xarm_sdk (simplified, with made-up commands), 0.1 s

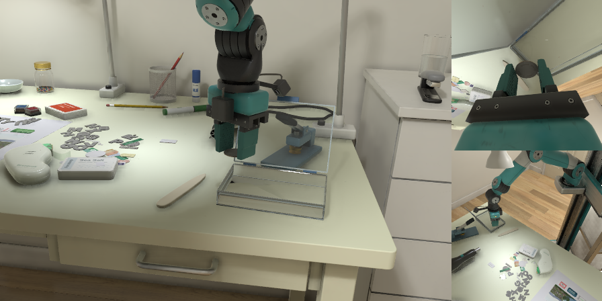R 738 99 813, 0 0 -100, 19 -98 0, 39. Camera 281 -455 1076, 58 74 -35, 79 -61 3
arm.set_servo_cartesian([737.6, 99.4, 812.9, -179.7, 0.0, 10.7])
arm.set_gripper_position(353)

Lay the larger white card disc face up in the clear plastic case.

arm.set_servo_cartesian([747.8, 57.7, 805.8, -179.8, -0.1, 10.8])
arm.set_gripper_position(345)
